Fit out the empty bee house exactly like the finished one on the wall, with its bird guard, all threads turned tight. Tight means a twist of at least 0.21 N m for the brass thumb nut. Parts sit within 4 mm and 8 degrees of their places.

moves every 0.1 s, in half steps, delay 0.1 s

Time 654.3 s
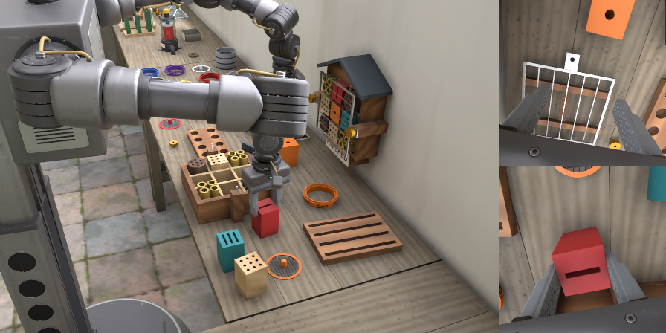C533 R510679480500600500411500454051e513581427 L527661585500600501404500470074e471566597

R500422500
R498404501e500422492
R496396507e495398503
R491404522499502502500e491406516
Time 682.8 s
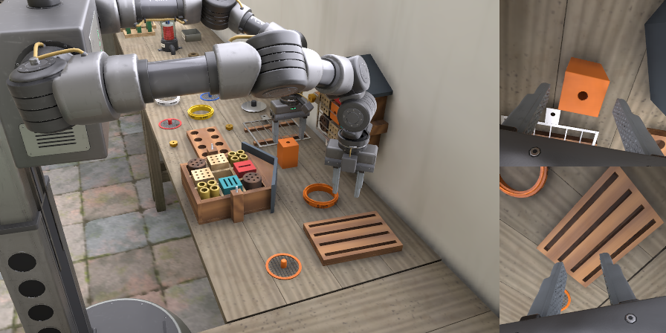C533 R558662475500600500595500469040e512568440 L531674562500600500405500470074e478577582

L500502500500502500489
L500506500
L500510500
L499512502
L499512502
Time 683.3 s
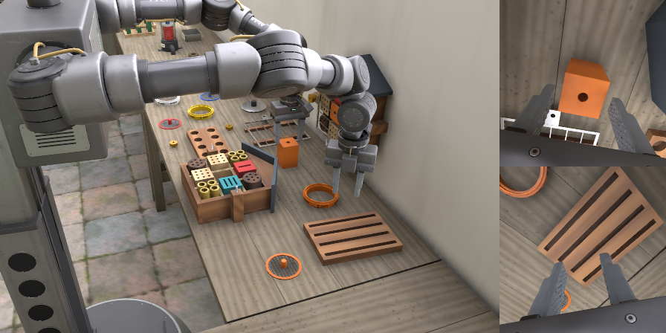C533 R558662475500600500595500469040e512568440 L531675562500600500404500470063e478579581

L500512500
L498508499
L498504499
L500500500
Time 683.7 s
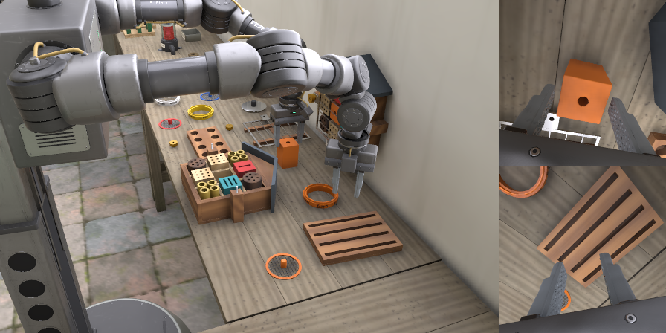C533 R559662475500600500595500469040e512568440 L530677562500600500404500470063e478580581

hold
L500500500500500500460
L500500500500500500460
L500500500500500500460
L500498500500500500460
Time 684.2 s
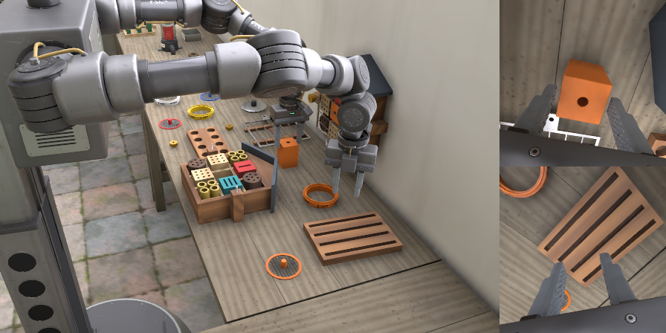C533 R558662475500600500595500469040e512568440 L530677562500600500404500470052e478580581

L500498500500500500490
L500484500500500500490
L500464500500500500490
L500432500e497444510
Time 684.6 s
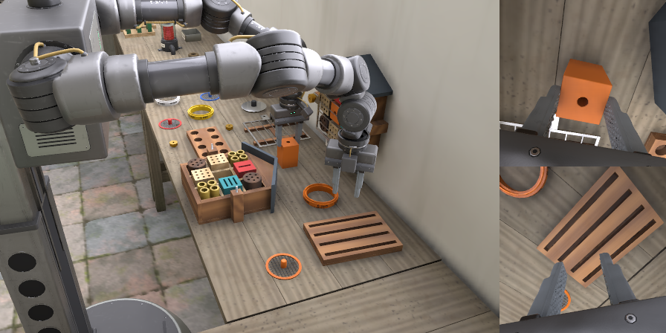C533 R559662475500600500595500469040e512568440 L531675562500600500404500470051e478578581

L498406499e494428513
L492390493
R498500499 L482390484
L462416466
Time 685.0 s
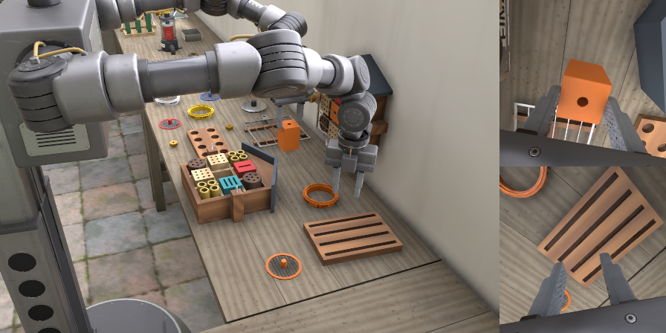C533 R558662475500600500595500469040e512568440 L530655561500600500405500470051e476562585

L438454444500498500500
L421482428e489466509
L415494422499498502500e495470496
L413498422e502486488
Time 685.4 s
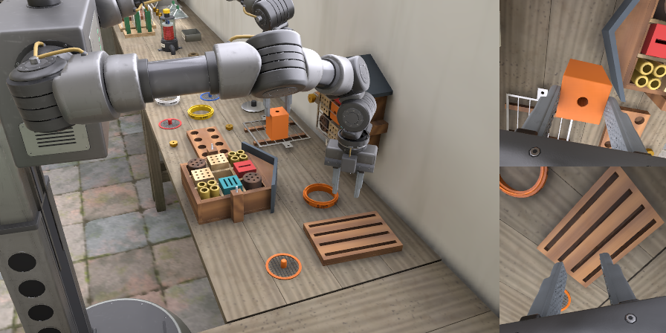C533 R558662475500600500595500469040e512568440 L516646549501600500405501469051e474554587

R500500500 L413500422499498502500e505496485
L413502422e509500476
L415502422499496502500e512500466
L416504425
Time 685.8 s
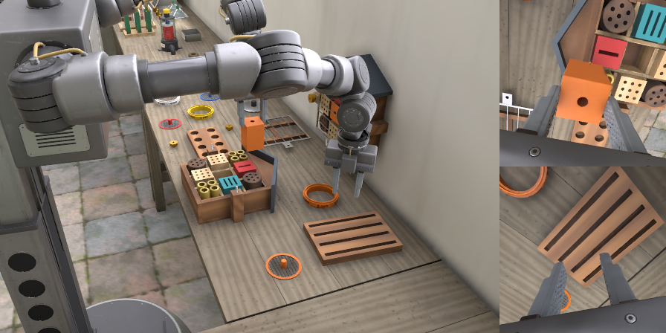C533 R558662475500600500595500469040e512568440 L498646532500600500405501468051e475554582

L418510425e517506451
L438526444e514496446
L466546469500498500500e513514462
L488552490e511530484
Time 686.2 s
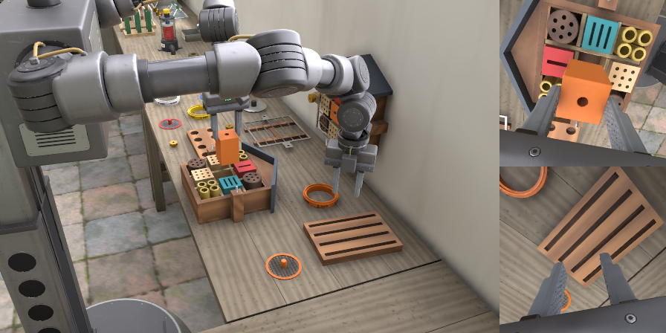C533 R558662475500600500595500469040e512568440 L483650519500600501406500467051e479555572

L498548499e509536492
L499532502e505524497
hold
hold
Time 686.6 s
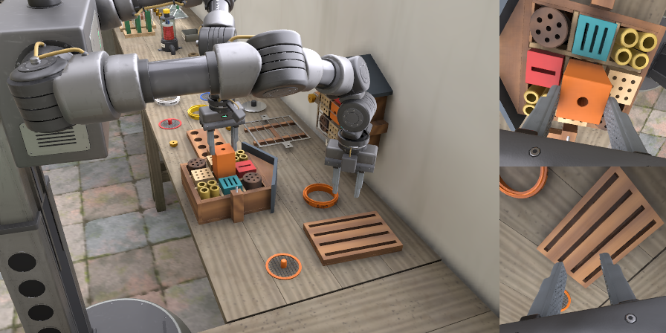C533 R559662475500600500595500469040e512568440 L483659519500600500406500466051e480560571

hold
hold
L502502501
L502504501500502500500
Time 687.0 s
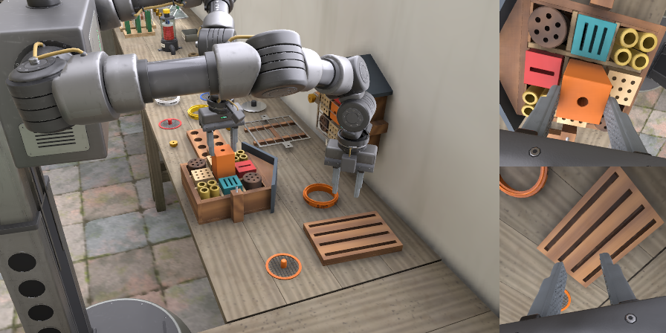C533 R558662475500600500595500469040e512568440 L482659518500600500406500466051e480560571

L500508500
L500514500
L500522500
L500528500
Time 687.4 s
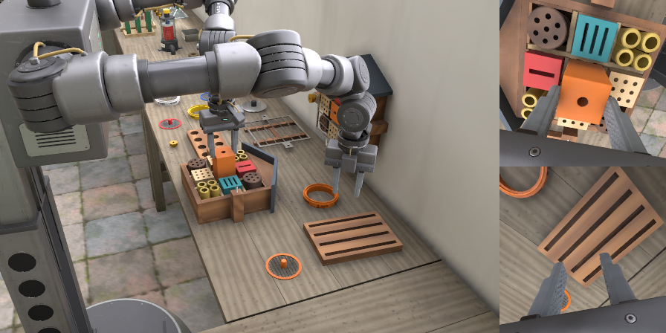C533 R558662475500600500595500469040e512568440 L483661518500600500406500467051e480563571

L498538499
L500544500
L498540499
L500528500
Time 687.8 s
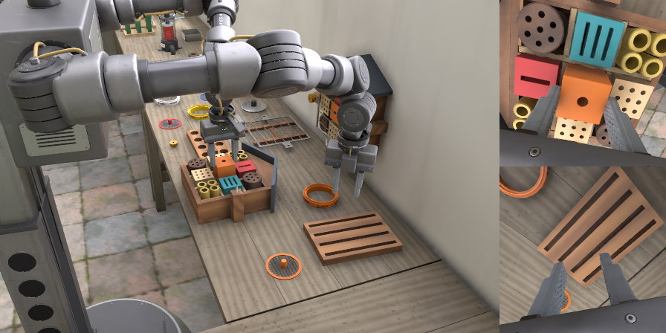C533 R558662475500600500595500469040e512568440 L483670519500600501406500467051e481570570

L498514499
hold
hold
hold
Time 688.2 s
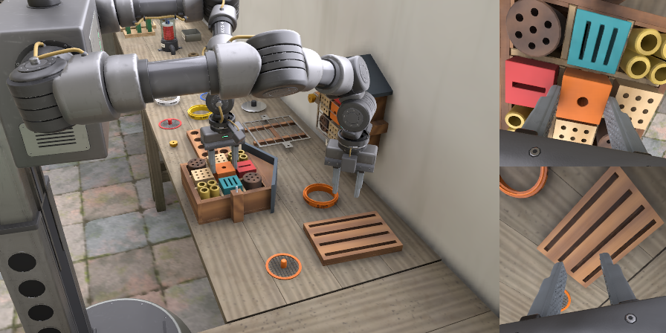C533 R558662475500600500595500469040e512568440 L482673518500600500406500467051e481572570

L500500500500500500510
L500500500500500500505
hold
hold
hold
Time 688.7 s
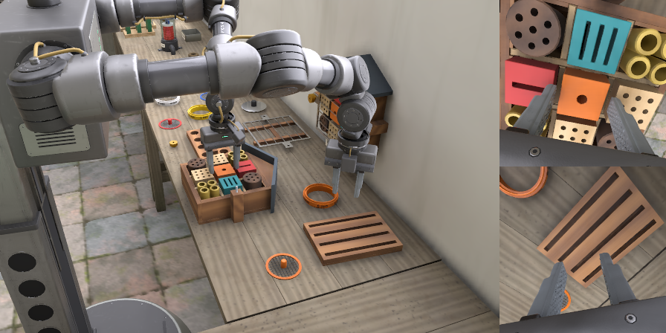C533 R558662475500600500595500469040e512568440 L483673518500600500406500467061e481572570

hold
hold
hold
L500496500
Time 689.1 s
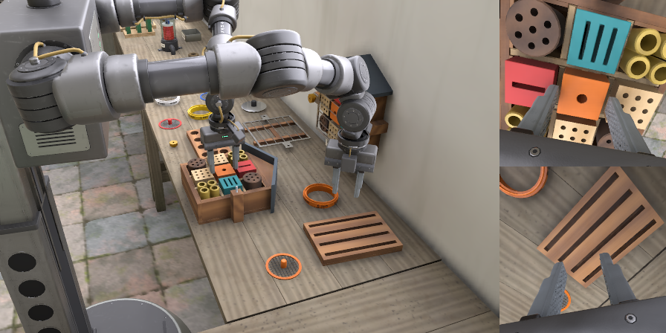C533 R558662475500600500595500469040e512568440 L483673518500600500406500467056e481572570

L501478504
L505460512500500500503e495462517
L520460544e487458542
L533472577500500500506e479468571
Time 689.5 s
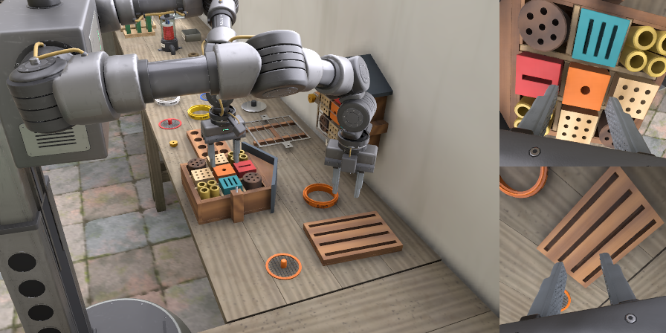C533 R558662475500600500595500469040e512568440 L484666522500600500406500467059e480566574

L543486599e472482586
L545496606e469490583
L545500606e467490576
L545500601500500500505
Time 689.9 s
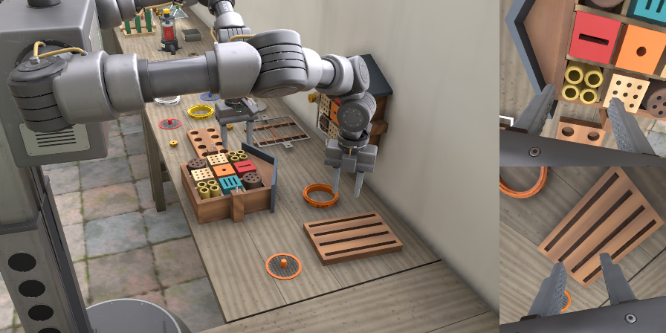C533 R558662475500600500595500469040e512569440 L494665544500600500406500467062e473563592

L545498601
L545498601500500500503
L544502603
L546502604500500500503
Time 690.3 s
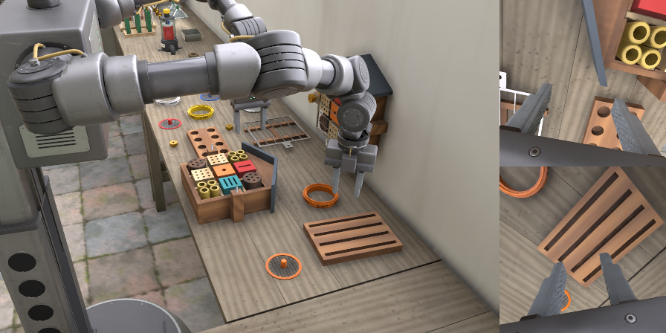C533 R558662475500600500595500469040e512569440 L504665566500600500406500467070e467563603

L546500604e485496523
L545498601501500498503e485502523
L545498599e490520518
L544502603502500499503e493530515
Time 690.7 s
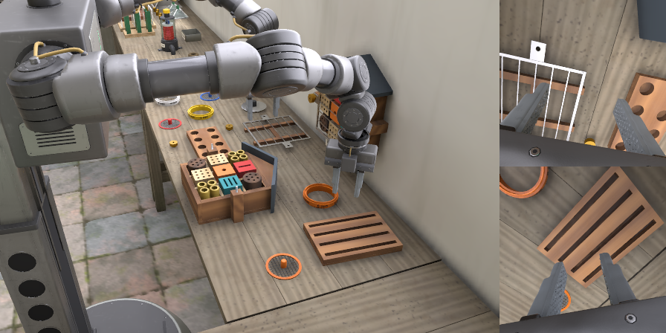C533 R558662475500600500595500469040e512568440 L513665588500600499406500467076e464565609

L546500604e501526502
L543506599e509532492
L537526580500500500500
L524552551
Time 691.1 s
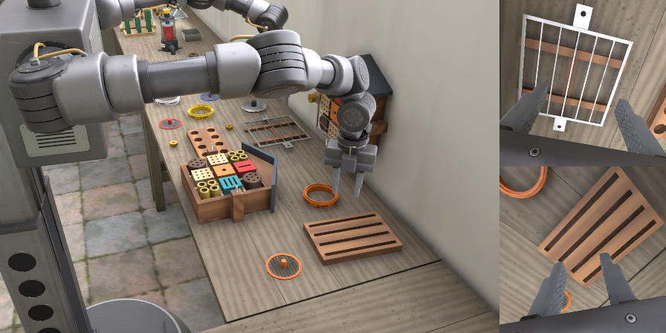C533 R558662475500600500595500469040e512569440 L522667608500600499406500467079e465572607

L513558525
L504548507
L500528500
hold
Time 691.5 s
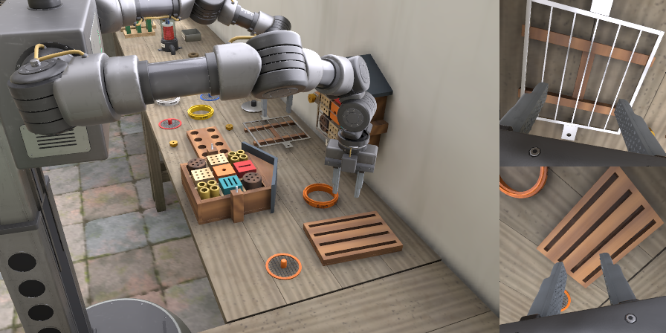C533 R559662475500600500595500469040e512569440 L524677612500600500406500467079e468580604

hold
hold
L500514500
L500534500500500500497
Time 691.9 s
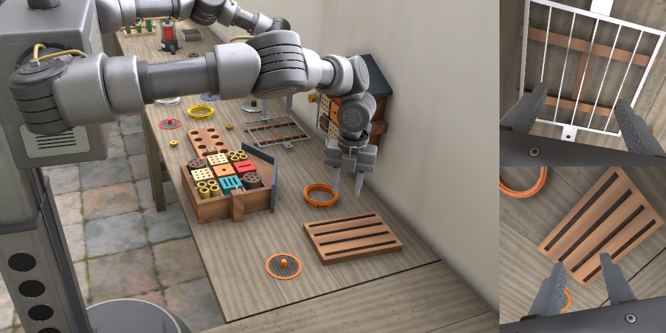C533 R558662475500600500595500469040e512569440 L524678612500600500406500467079e468581603

L500556500e509548476
L500566500e505558470
L498558499
L500540500
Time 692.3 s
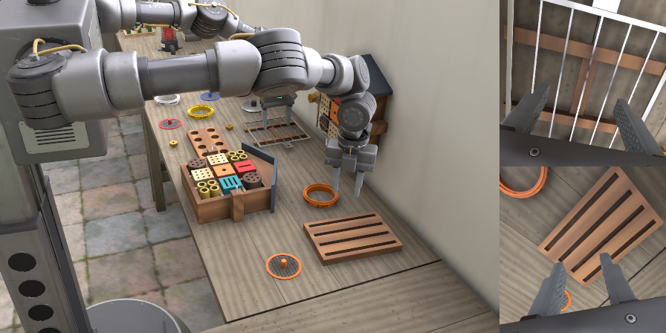C533 R558662475500600500595500469040e512568440 L523690612499600500406499467076e469592598

L502518501
hold
hold
hold
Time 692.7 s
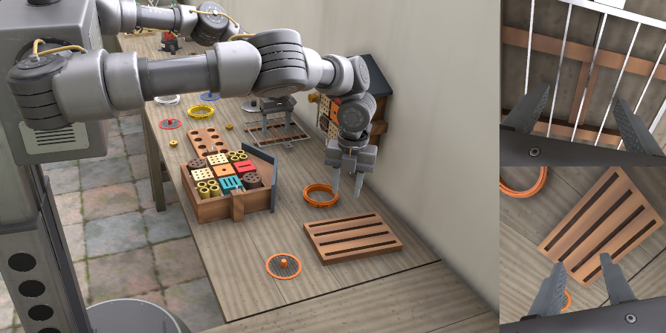C533 R558662475500600500595500469040e512568440 L524693612500600500405500467076e470594597

L500500500500502500497
hold
hold
L500498500500500500497
hold
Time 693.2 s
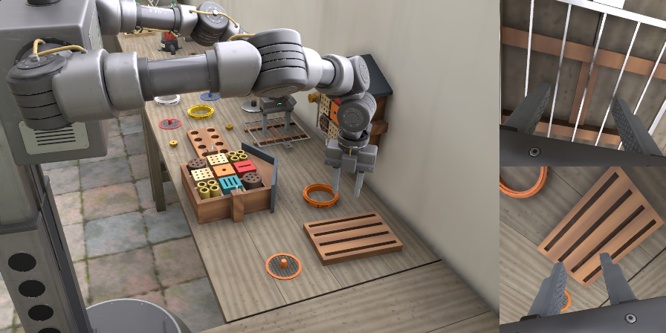C533 R558662475500600500595500469040e512568440 L524693612500600500405500468070e470594597

L500500500500500500497
hold
L500500500500500500497
hold
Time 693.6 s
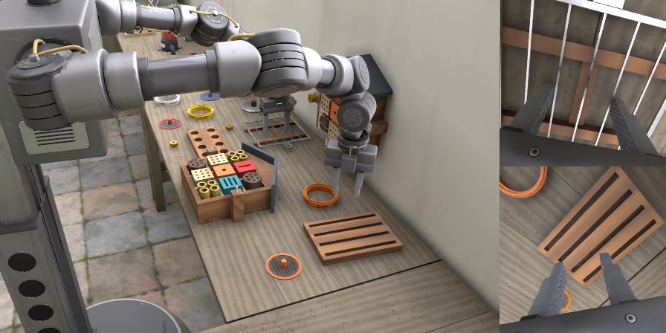C533 R558662475500600500595500469040e512568440 L524693612500600500405500468064e470594596

L500498500500500500497
hold
L500500500500500500497
L498496499
L499476498
L500452500
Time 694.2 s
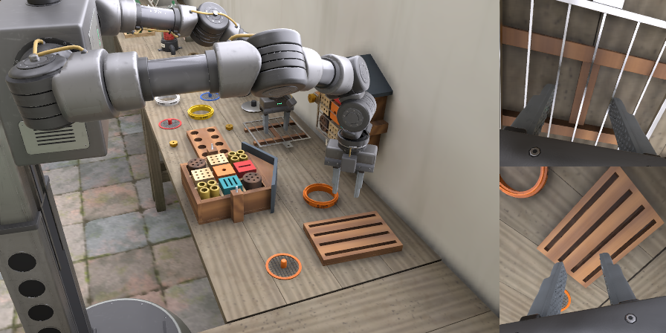C533 R558662475500600500595500469040e512568440 L524692612500600500405500468064e469592598

L500422500
L499396498
L491388487
L479398473500498500500
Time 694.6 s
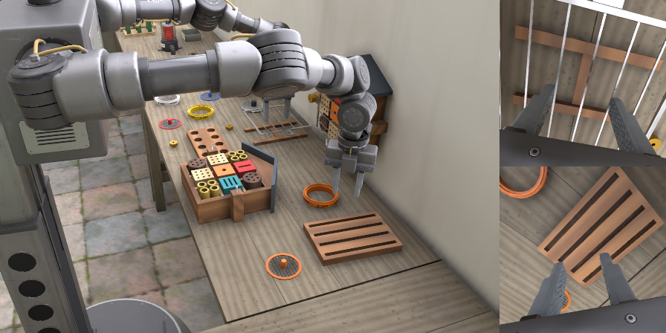C533 R558662475500600500595500469040e512568440 L524675611500600500405500468064e466577606

L460434446e466440542
L443468420
L433490409
L435496405
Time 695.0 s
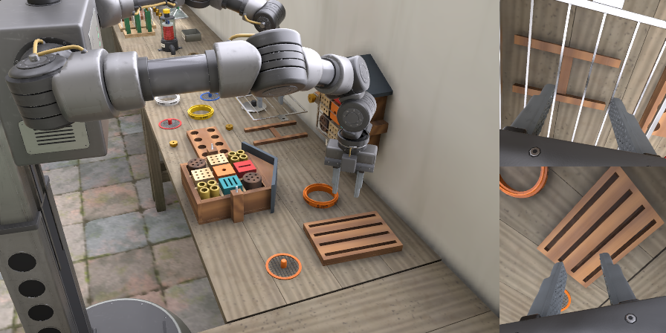C533 R558662475500600500595500469040e512568440 L514663598500600500406501467064e460569614

L437500404
L438500400
L441502397e516500480
L446500396
